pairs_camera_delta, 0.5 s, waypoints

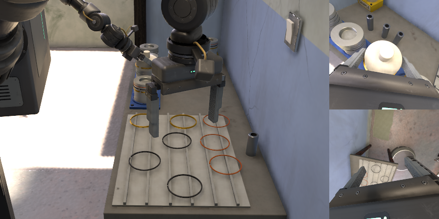R 36 22 645, -2 88 47, -90 20 -39, 110. L -78 -219 1613, 66 40 64, 49 42 -76, 99. Base. Camera 700, 2 -88 -47

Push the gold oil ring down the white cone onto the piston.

R: position x=+1 y=-1 z=+2 rotation rx=-0.1 ry=+0.0 rz=+0.1 | L: position x=-3 y=+42 z=+23 rotation rx=-0.4 ry=-0.3 rz=+0.9 grip=-1 | base forward=+0 left=+0 turn_left=+0.0
